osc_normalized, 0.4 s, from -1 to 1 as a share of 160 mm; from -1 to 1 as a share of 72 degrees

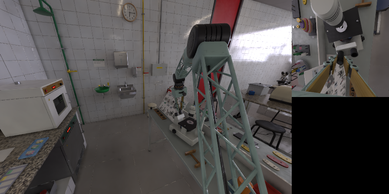R 806 -443 231, 6 -23 -97, 13 97 -22, 28. Base. Camera 68 180 713, 88 -30 -37, -32 -95 0

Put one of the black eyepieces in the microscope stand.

[-0.005, -0.005, -0.005, -0.001, -0.003, 0.000, 0.54, 0.000, 0.000, 0.000]
